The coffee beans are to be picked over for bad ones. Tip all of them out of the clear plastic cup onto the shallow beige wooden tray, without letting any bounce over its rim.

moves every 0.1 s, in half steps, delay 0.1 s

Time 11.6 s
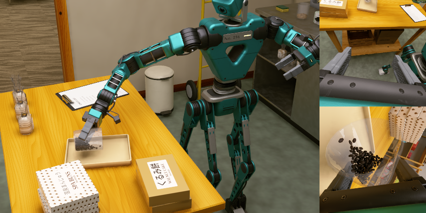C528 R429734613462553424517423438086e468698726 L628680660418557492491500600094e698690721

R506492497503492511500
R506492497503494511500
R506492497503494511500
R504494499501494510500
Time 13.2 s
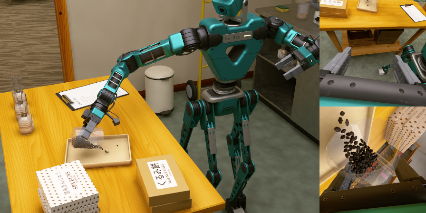C528 R428730610461547421545435439086e467696725 L628680660418557492491500600094e698690721

R493496498503496509500
R493498498503496509500e502506496
R492496497501496507500
R492496497501496507500
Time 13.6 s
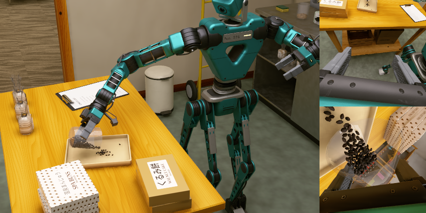C528 R426729610461546420551439440086e467696724 L628680660418557492491500600094e698690721

R493496498503496509500
R493496498503496509500
R493496496500496508500
R493496498500496508500e501504499
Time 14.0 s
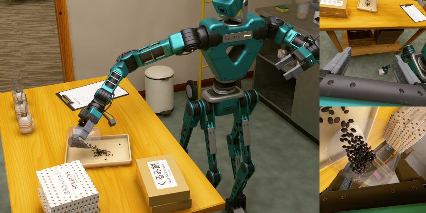C528 R425728609461545420556443441086e467695724 L628680660418557492491500600094e698690721

R493496498503496509500
R494496497503496509500e502504496
R494498497503496509500
R492498500503496509500
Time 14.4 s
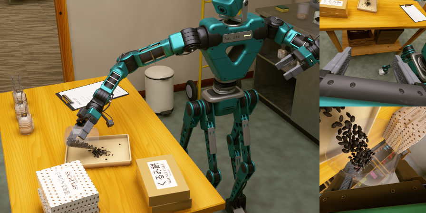C528 R423728609460543419563448442086e467695723 L628680660418557492491500600094e698690721

R493496498503496509500
R494496497503496509500
R494498497501496510500
R494498500503496511500e501504499
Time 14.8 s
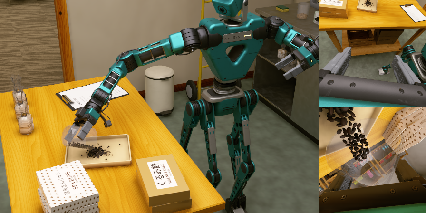C528 R421727608460542418568454443086e466694722 L628680660418557492491500600094e698690721

R494496500503494511500
R496496498504494513500e501502499
R496496498505494514500
R496498498505494514500
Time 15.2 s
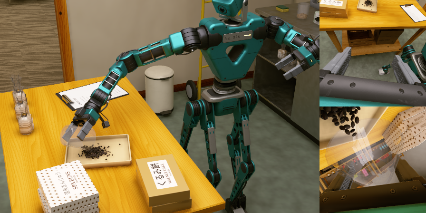C528 R420726608459540418574461445086e467694722 L628680660418557492491500600094e698689721

R499496499504492516500e501506501
R504496499505492517500
R507496499507492521500
R508498500508490523500
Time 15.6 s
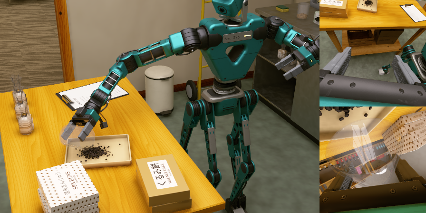C528 R421725607459538417581474448086e467694722 L628680660418557492491500600094e698690721

R506500500505494514500
hold
hold
hold
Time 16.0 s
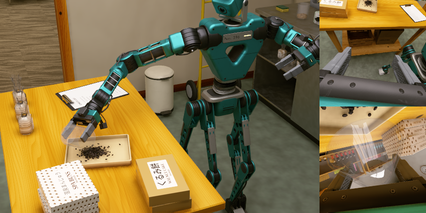C528 R422725607459537417585483450086e467695723 L628680660418557492491500600094e698690721

R503490500496500487500e501504501
R508480500489502474500
R516476502487504466500
R524478502486504459500
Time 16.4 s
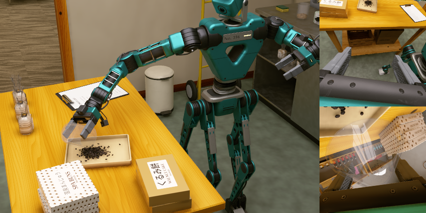C528 R423723608463538415581469450086e467695723 L628680660418557492491500600094e698689721

R534480501484504451500
R544482503484506449500
R551486504487506446500
R556488504487506443500
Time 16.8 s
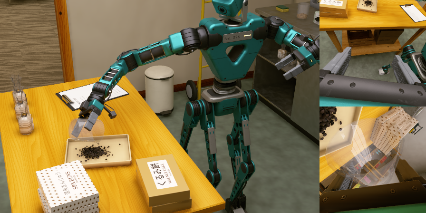C528 R431719608474540412561437453086e467695726 L628680660418557492491500600094e698690721

R562492504490506443500
R566498506492506442500
R566500506494508442500
R568502507497508442500
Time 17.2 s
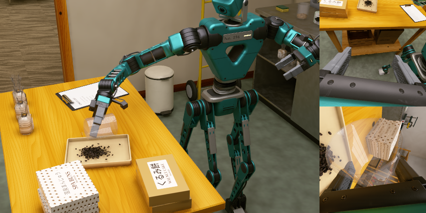C528 R445717609488542410524413456086e469700730 L628680660418557492491500600094e698689721

R571506507499508443500
R573508508500508442500
R573512508503508442500
R573514508506508442500
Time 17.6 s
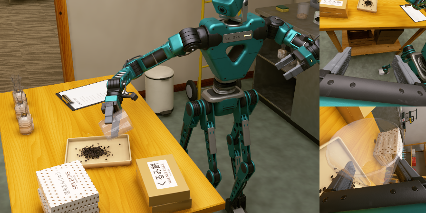C528 R463719611503545411476413456086e474708732 L628680660418557492491500600094e698689721

R576516508507510444500e513520505
R576520508510510444500e511516506
R575522509513510444500
R573526510513510444500
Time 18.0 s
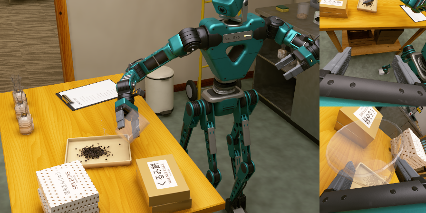C528 R478723613514547413443432454086e476711733 L628680660418557492491500600094e698690721

R572530509516512444500
R569532509518512447500
R565536507518512450500
R558538509520510451500
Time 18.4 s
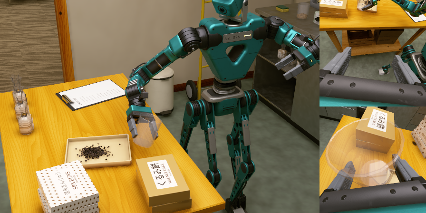C528 R493730615526549417417468455086e480717733 L628680660418557492491500600094e698689721

R548540507518508458500
R535540505516508468500
R527538505510506482500
R518538502
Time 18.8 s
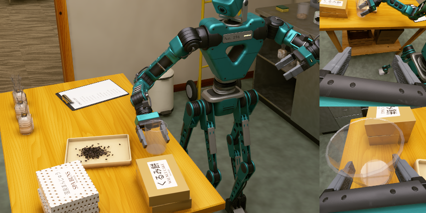C528 R503739616535550421409499459086e485723732 L628680660418557492491500600094e698689721

R508532500
R504522502
R501510501
hold
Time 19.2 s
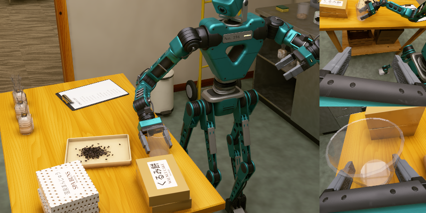C528 R505745616535550421409500459086e488725733 L628680660418557492491500600094e698689721

hold
R500500500500500500510
hold
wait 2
R499498501
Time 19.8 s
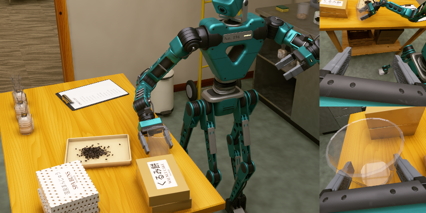C528 R505745616535550421409500459094e488725733 L628680660418557492491500600094e698690721

R491488517
R484476535
R477462552
R473452559
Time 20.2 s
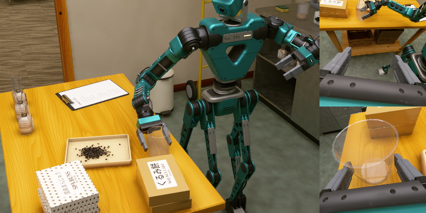C528 R503742620535550421409500459094e487724737 L628680660418557492491500600094e698690721

R473446559
R474444557
R476440553
R476440550
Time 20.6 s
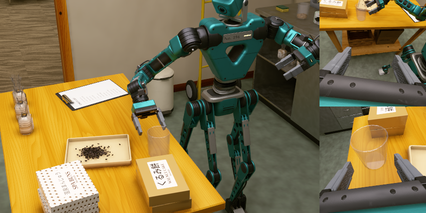C528 R498730633535550421409500459094e486719748 L628680660418557492491500600094e698690721

R480446543
R485454534
R491474517
R498492504
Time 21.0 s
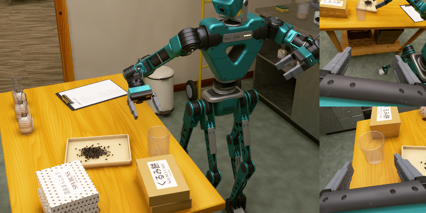C528 R493718643535550421409500459094e485714755 L628680660418557492491500600094e698690721

hold
hold
hold
hold
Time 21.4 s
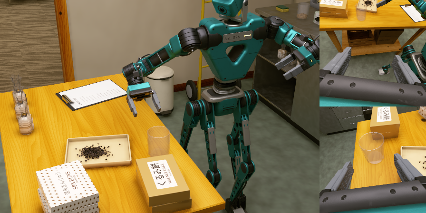C528 R493717644535550421409500459094e485714756 L628680660418557492491500600094e698690721

hold
hold
hold
hold
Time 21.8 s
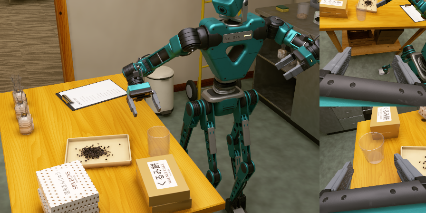C528 R493717644535550421409500459094e485714756 L628680660418557492491500600094e698689721

done
